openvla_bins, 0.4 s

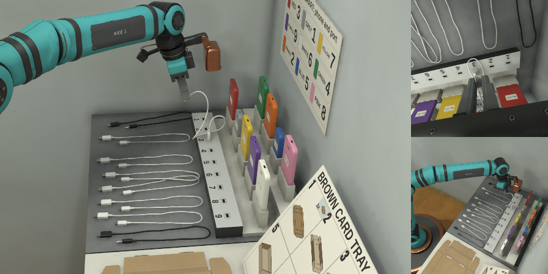R -56 -118 1601, 21 79 57, -14 -56 82, 11. Base. Camera 976, 3 -83 -56

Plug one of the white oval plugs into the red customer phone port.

160 106 128 137 161 80 1 128 128 128
